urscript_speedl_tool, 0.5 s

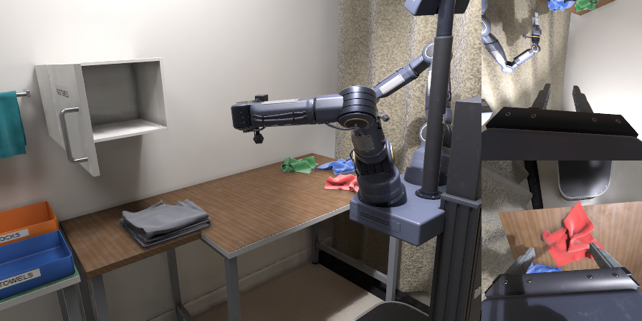R 581 462 1692, 0 100 0, -81 0 -58, 110. L 101 180 1254, 46 1 89, -89 -1 46, 44. Base. Camera 665, -2 28 96, 100 6 0

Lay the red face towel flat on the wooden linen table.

speedl(in_tool([-0.001, -0.001, 0.001, 0.00, 0.00, 0.00]), a=5) # right
rq_move(1) # right
speedl(in_tool([0.000, 0.000, 0.002, 0.00, 0.00, 0.00]), a=5) # left
rq_move(154) # left
set_base([0.026, -0.122, -0.002])
